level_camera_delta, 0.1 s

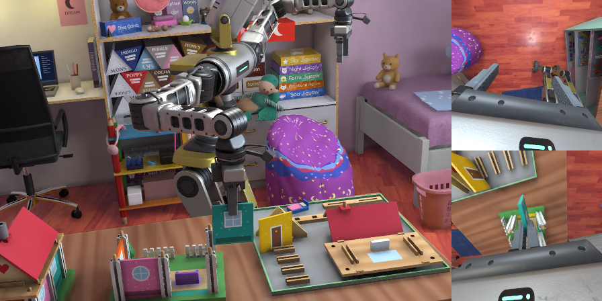R -20 592 1141, -3 100 0, 12 0 -99, 5. L 422 457 2093, 0 100 0, -37 0 -93, 110. Base. Camera 1608, -2 36 93, 100 6 0

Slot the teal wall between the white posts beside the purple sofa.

R459478482500503502495 L500500500 B500500500
